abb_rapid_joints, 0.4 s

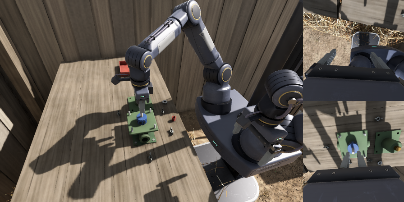R joints -14 35 16 79 -27 79 42, 495 -70 143, -1 0 -100, -9 -100 0, 22. L joints -32 -23 -6 127 -21 85 30, 220 220 173, 0 0 -100, 0 -100 0, 110. Torso joints 402. Base. Camera 607 440 641, -22 -72 -66, -96 29 0
T_ROB_R: MoveAbsJ [-14.0,35.1,16.1,79.1,-27.2,78.8,41.8], vmax, fine, tool0;
T_ROB_R: g_MoveTo 21.9;
T_ROB_L: MoveAbsJ [-31.8,-22.8,-6.3,127.0,-20.5,85.3,29.6], vmax, fine, tool0;
T_ROB_L: g_MoveTo 110.0;
Set_torso [402.3];
Set_base [0.0,0.0,0.0];

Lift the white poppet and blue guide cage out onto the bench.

T_ROB_R: MoveAbsJ [-13.5,36.3,15.4,81.4,-28.1,74.7,42.3], vmax, fine, tool0;
T_ROB_R: g_MoveTo 0.0;
